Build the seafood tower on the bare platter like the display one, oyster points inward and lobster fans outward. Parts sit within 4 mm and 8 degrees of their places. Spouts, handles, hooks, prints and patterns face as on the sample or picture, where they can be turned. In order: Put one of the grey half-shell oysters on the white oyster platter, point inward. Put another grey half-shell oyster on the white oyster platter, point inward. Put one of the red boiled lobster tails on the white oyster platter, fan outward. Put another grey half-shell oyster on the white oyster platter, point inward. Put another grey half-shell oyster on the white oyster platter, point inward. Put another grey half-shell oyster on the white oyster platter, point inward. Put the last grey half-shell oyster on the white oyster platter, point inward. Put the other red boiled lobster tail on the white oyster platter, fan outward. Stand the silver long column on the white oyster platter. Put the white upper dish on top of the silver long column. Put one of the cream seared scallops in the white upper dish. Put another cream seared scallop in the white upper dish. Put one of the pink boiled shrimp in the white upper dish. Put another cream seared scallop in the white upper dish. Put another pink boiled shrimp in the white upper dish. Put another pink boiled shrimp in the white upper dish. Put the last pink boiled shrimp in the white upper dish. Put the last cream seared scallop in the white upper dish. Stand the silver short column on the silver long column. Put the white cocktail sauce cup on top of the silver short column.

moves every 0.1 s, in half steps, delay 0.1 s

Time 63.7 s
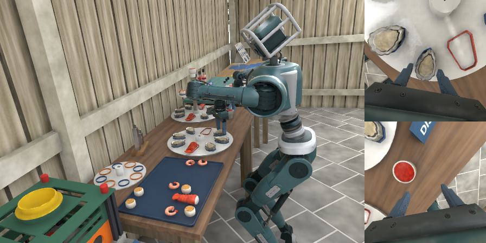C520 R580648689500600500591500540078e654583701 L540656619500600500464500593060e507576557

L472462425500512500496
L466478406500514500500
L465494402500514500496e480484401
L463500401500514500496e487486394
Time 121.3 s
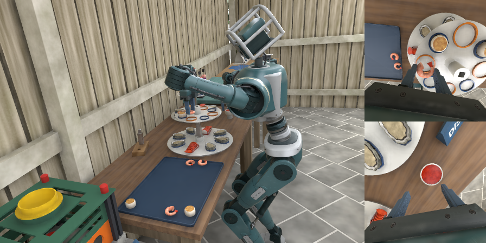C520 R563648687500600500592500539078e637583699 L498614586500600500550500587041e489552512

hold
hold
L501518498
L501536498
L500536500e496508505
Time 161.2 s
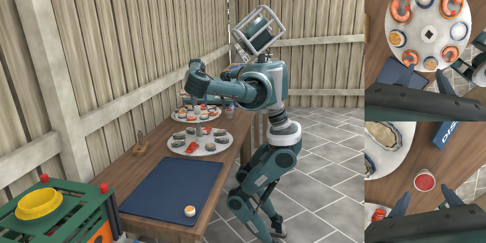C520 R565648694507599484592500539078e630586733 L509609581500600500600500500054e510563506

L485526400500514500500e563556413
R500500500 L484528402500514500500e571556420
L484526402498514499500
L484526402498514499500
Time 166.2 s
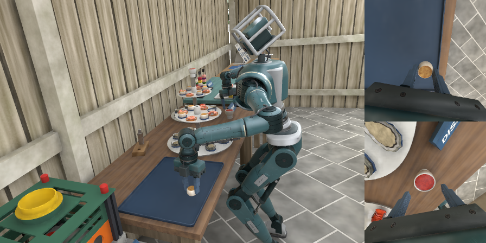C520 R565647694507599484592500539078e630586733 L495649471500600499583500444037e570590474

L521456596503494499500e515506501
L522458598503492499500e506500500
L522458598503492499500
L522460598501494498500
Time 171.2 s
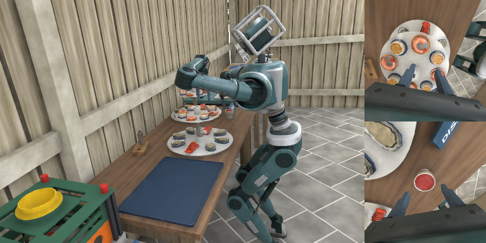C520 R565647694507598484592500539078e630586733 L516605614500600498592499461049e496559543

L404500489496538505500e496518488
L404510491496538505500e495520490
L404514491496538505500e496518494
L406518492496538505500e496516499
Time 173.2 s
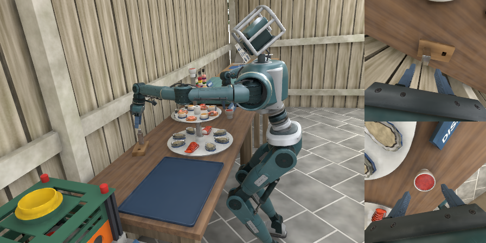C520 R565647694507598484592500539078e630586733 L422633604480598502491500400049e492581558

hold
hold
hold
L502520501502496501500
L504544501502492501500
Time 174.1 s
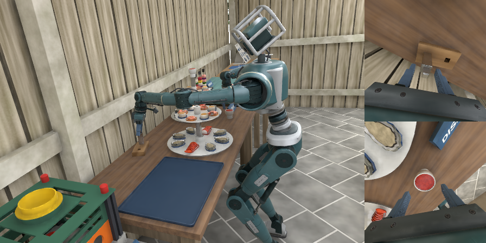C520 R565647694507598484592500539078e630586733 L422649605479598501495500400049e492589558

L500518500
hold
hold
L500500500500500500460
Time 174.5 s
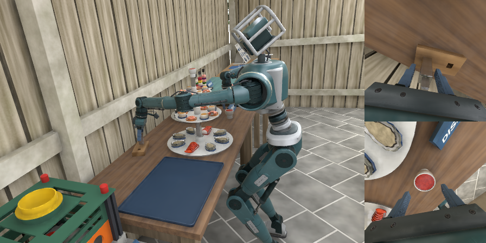C520 R565647694507598484592500539078e630586733 L422652605479598501495500400049e492590558

L500500500500500500460
L500500500500500500460
L500500500500500500460
hold
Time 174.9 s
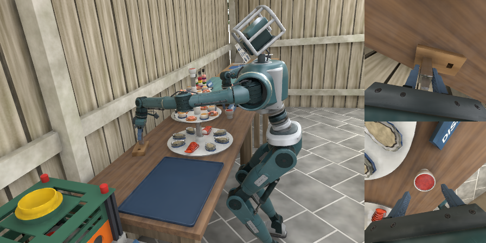C520 R565647694507598484592500539078e630586733 L422652605479598501495500400027e492590558

hold
hold
hold
R500512506 L500484500
R498526512 L500464500
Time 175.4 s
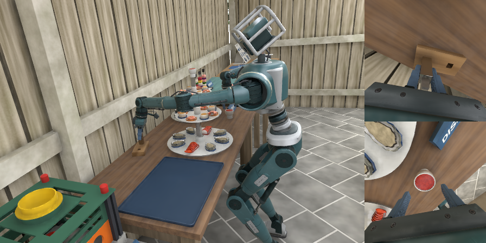C520 R565648694507598484592500539078e630586733 L422651605479598501495500400026e492589558

R499540510 L502434501
R499546504 L506410500500498500500
R500538500 L515398501500494500500
R500524500500500500460 L525398500498490499500
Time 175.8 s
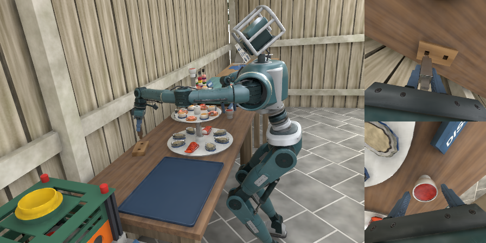C520 R565657696507598484592500539078e629587734 L423633605479598501497500400026e492580555

R500512500500500500460 L540400499499484497500
R500504500500500500460 L552406501501478498500
R500500500500500500460 L568416499500472500500
R500500500500500500490 L578428499500468500500e510454463
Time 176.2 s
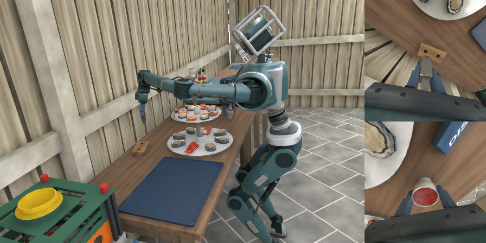C520 R565659696507598484592500539057e629588734 L435612605479598497513500401026e493570549

R500500500500500500490 L585442499501464498500
R500500500500500500490 L591452499501462498500
L593462499501462498500
L593470499499462497500
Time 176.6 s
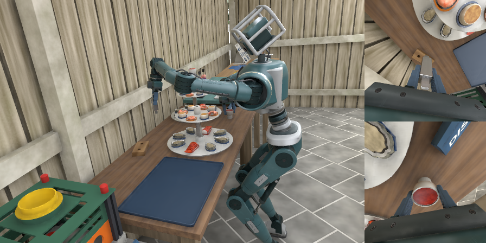C520 R565659696507598484592500539057e628588734 L454601605480598492540501408026e495563542

L592476501499462497500e515462488
L592482501501462498500e519450487
L593484499500462500500e520454490
L593484499501462498500e523452495
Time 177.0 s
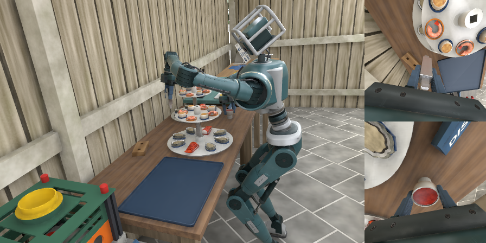C520 R565659696507598484592500539057e628588734 L472596605483598487562500421026e498556540

L592486501501462498500e523452499
L594488502501462498500e520460503
L592492501501462498500
L589496500501462498500
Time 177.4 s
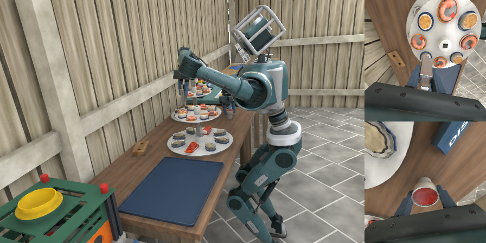C520 R565659696507598484592500539057e628588734 L495593605488598483584501445026e504545539

L570504500499472497500
L546512503499482497500
L522510503501490498500
L508504501
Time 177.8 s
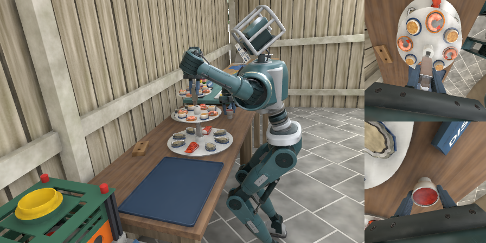C520 R565659696507598484592500539057e628588734 L506595605492598481591500459026e504543541

hold
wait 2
L501502503
L503506503
L503508503
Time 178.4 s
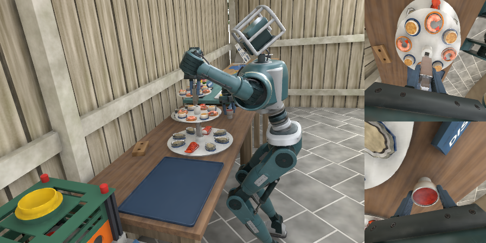C520 R565659696507598484592500539057e628588734 L506595605492598481591500459026e504543541

L503510503
L503510503
L502510501
L502510501
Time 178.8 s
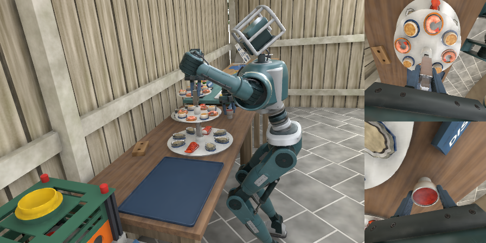C520 R565659696507598484592500539057e628588734 L507598606492598481591500459026e504544541

L500510500
L500510500
L500510500
L500510500
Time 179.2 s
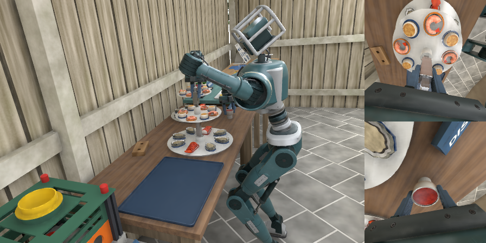C520 R565659696507598484592500539057e628588734 L507600606492598481591500459026e503545542

L502510501
L502510501
L502510501500500500500
L500512500e502498501
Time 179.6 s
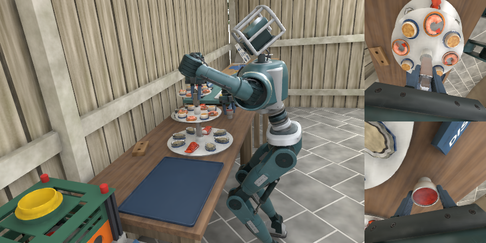C520 R565659696507598484592500539057e628588734 L507602606491598481591500459026e503546542

L500510500
L502506501
L500500500
hold
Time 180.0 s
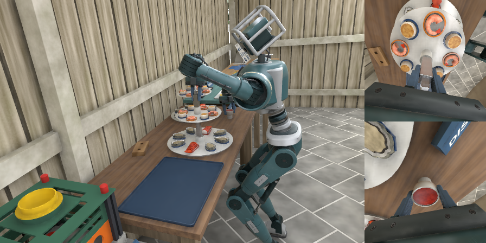C520 R565659696507598484592500539057e628588734 L507604606491598481591500459026e503545542

hold
hold
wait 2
L500500500500500500520
hold
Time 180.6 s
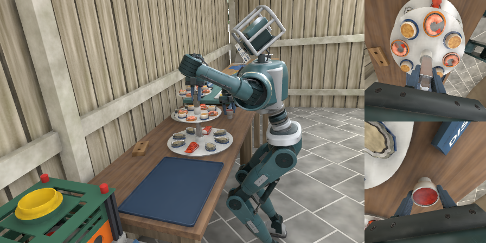C520 R565659696507598484592500539057e628588734 L507604606491598481591500459028e503545542

hold
hold
L500498500
R500486500 L500482500
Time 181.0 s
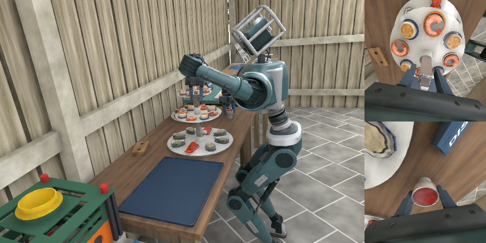C520 R565659696507598484592500539057e628588734 L507604606491598481591500459046e503545542

R500470500 L500460500
R497444495 L501434498
R493420489500502500500 L495414496
R484412473500504500500 L465436484503500499500e522472478
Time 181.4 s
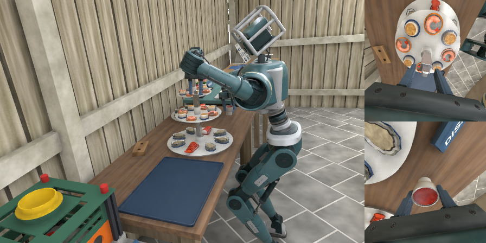C520 R564650695507598484592500539057e629587733 L507593606491598481591500459046e505543541

R474416458501506498500 L429476466505500497500e515492456
R464424444501508498500 L408506454508500496500e498522449
R456434435500508500500 L404518453508500496500e489536452
R455442432500510500500 L407522456508500496500e490536461
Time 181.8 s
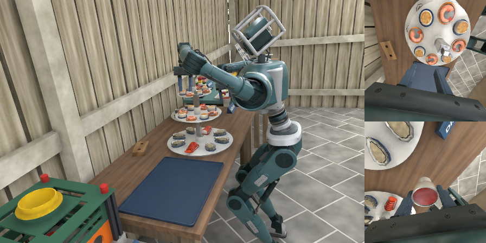C520 R556630682506598484594500533057e614584735 L489588597494599486591499459046e506544531

R456444430500510500500 L409524457507500498500
R454444430498510499500e399470485 L410526455507500498500
R452442429498510499500 L408524454509500499500
R452442429500512500500 L407524456509500499500
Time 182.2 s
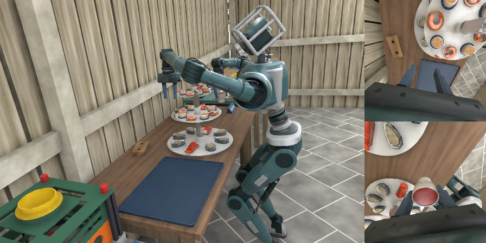C520 R546617666505598483597499526057e591578732 L468594587497600492591500459046e504551525

R454444430500512500500 L409526457508500496500
R454444430500510500500 L411524458508500496500
R453442427500510500500e422450449 L411524458507500498500
R453442427499510502500 L427520465504500499500
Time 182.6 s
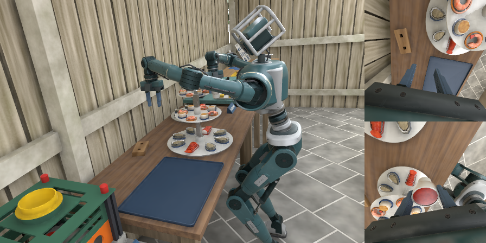C520 R536604650504598483598499518057e571568722 L448600577500600498591499459046e501557526

R454442430499510502500 L447514476504500501500
R453444432500510500500 L470506488502500501500
R452442429500510500500
R454442428499510502500
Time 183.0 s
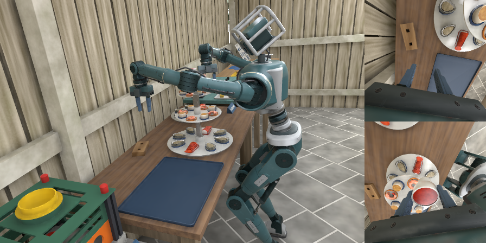C520 R525591634503598483599499510057e558558707 L441602573501600500591499459046e500559528

R454442428499512502500
R452442429499512502500
R450444429499510502500
R451450427499510502500
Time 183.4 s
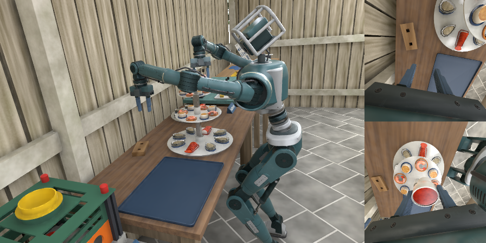C520 R515579618501598483600499502057e550550689 L441602573500600500591500459046e500559528

R453462427499510502500
R465490446497508501500
R482522473
R492526493500502500500e497504497
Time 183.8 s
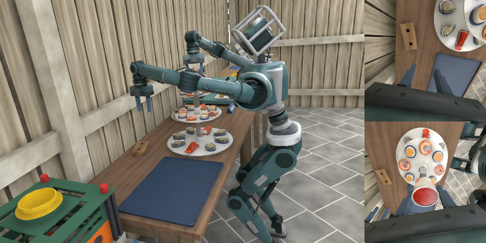C520 R507577606500598482600500496057e546548676 L441602573500600500591500459046e500559528

R499512497
hold
R500500500
L500500500
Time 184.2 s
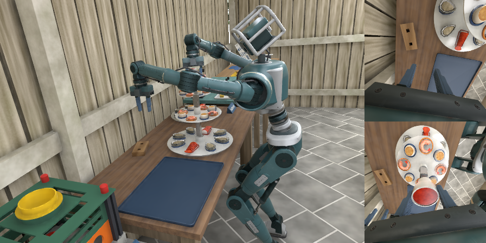C520 R507578606500598482600499496057e546547676 L441602573500600500591500459046e500559528

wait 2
R499500502
R499504504
R499508504500502500500
R498510506
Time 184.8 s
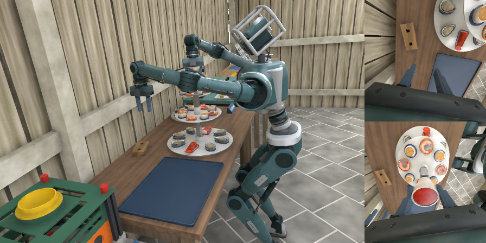C520 R507579606500598482600499495057e546548676 L441602573500600500591500459046e500559528

R499510504
R499510502
R502510501
R502510501
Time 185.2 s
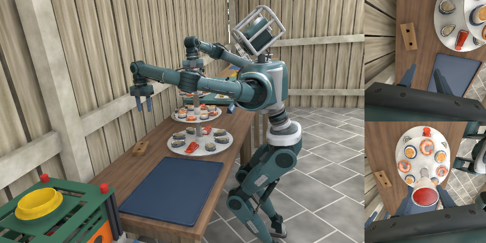C520 R507581607500598482600499495057e546549677 L441602573500600500591500459046e500559528

R500510500
R500510500
R500510500
R499510502
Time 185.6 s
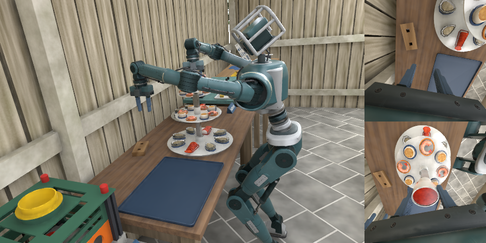C520 R507584607500598482600500495057e545550678 L441602573500600500591500459046e500559528

R500510500
R500510500
R500510500
R500510500
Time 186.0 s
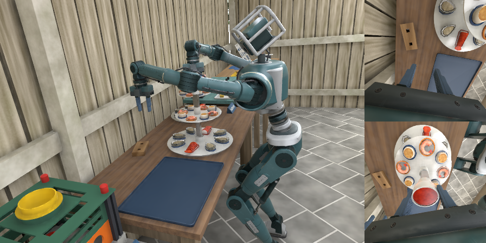C520 R507586607500598482600499495057e545551679 L441602573500600500591500459046e500559528

R500510500
R500500500
hold
hold
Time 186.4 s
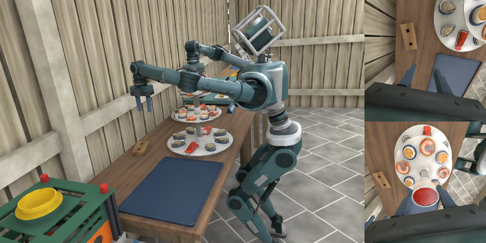C520 R507587607499598482600500495057e545551679 L441602573500600500591500459046e500559528

hold
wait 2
R500500500500500500520
hold
hold
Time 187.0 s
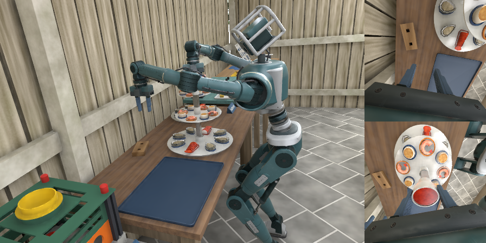C520 R507587607499598482600500495067e545551679 L441602573500600500591500459046e500559528

hold
R500490500
R500470500
R505452510
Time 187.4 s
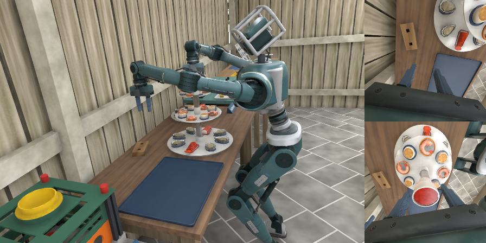C520 R507585607499598482600500495077e545550678 L441602573500600500591500459046e500559528

R515446532503500499500
R525458559504500499500
R532494580506500500500
R539522591508500501500
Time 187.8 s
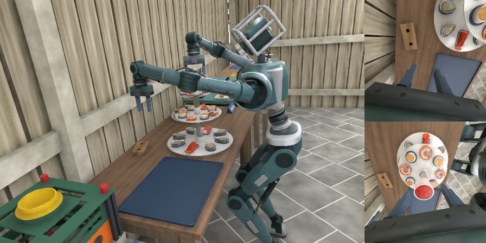C520 R511576616499599485600500495077e550547687 L441602573500600500591500459046e500559528

R540536594509500499500
R539540591509500499500
R538544589509500499500
R538546589509500499500e550524571
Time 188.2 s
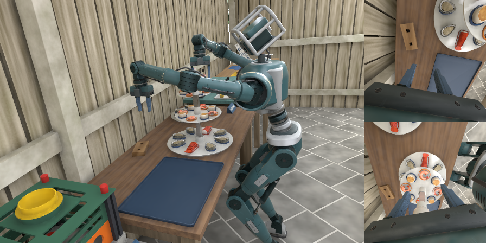C520 R519583637499600491600501495077e559553705 L441602573500600500591500459046e500559528

R539546587507500498500
R539546585507500498500
R535548583509500499500
R530548573507500498500
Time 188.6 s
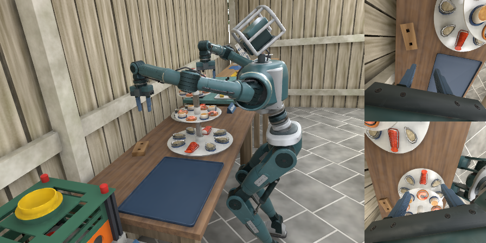C520 R528594656500600496600500495077e571560719 L441602573500600500591500459046e500559528

R523542552504500499500
R512528527
R505512510503500499500
hold
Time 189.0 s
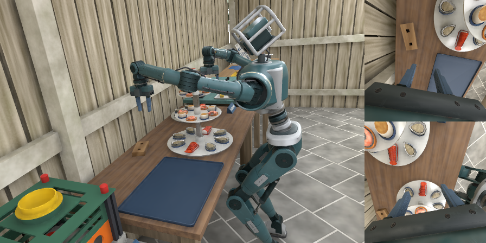C520 R532602666500600499600500495077e577565724 L441602573500600500591500459046e500559528

hold
hold
hold
hold
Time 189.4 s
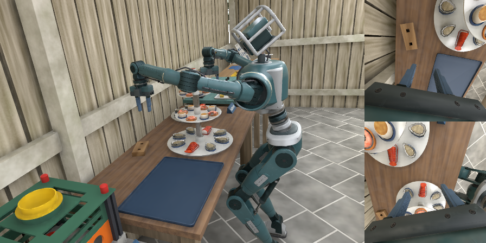C520 R532602666500600500600500494077e577564724 L441602573500600500591500459046e500559528

hold
hold
hold
hold
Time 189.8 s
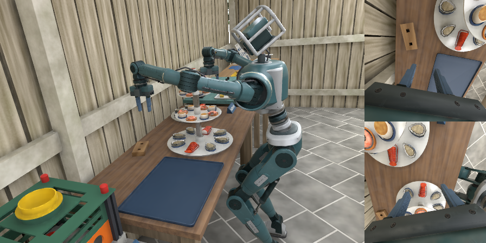C520 R532602666500600500600500494077e577564724 L441602573500600500591500459046e500559528

hold
hold
hold
hold
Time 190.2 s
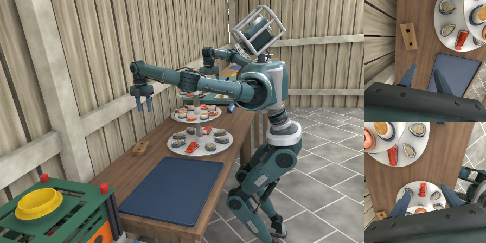C520 R532602666500600500600500494077e577564724 L441602573500600500591500459046e500559528

done
